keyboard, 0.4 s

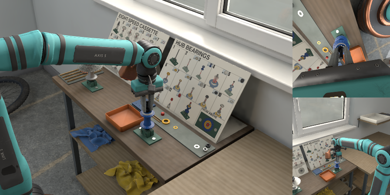R 2 736 1075, 0 100 0, -92 0 -40, 17. Camera 873, 0 54 84, 100 0 0

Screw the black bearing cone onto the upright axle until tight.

> e48 x17
